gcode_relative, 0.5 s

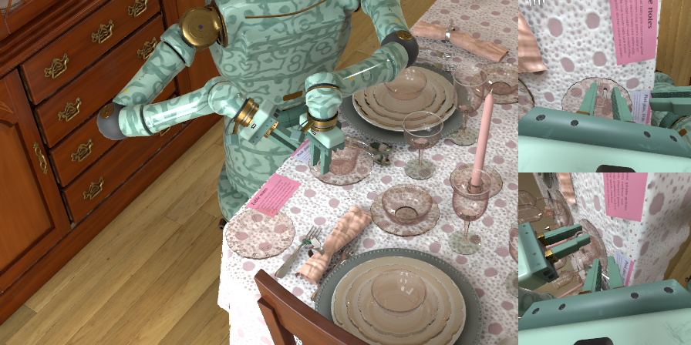R 520 -127 51, 53 64 -56, -35 -43 -83, 13. L 607 -96 49, 2 -8 -100, -97 -24 0, 26. Camera 1952 -614 1400, -70 19 -69, 34 94 -8

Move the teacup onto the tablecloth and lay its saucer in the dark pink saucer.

T1 G91 G1 X5.6 Y6.8 Z-9.0 A0.0 B-0.2 C-0.1 S13.0
T2 G91 G1 X-0.5 Y1.0 Z67.5 A1.6 B0.4 C0.0 S26.2
